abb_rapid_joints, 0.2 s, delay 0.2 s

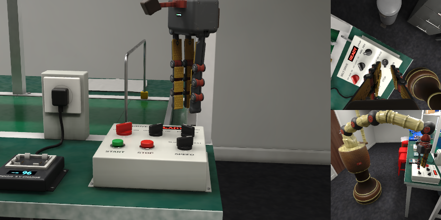R joints -30 73 -1 35 0 72 44, 769 430 904, 0 0 -100, -24 -97 0, 28. Torso joints 248. Camera 215 -119 1076, 65 72 -24, 75 -67 2
MoveAbsJ [-30.1,72.9,-0.7,35.5,0.0,71.7,43.9], vmax, fine, tool0;
g_MoveTo 27.5;
Set_torso [248.5];

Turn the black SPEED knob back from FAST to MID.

MoveAbsJ [-30.6,75.6,0.1,34.3,-0.2,69.1,44.9], vmax, fine, tool0;
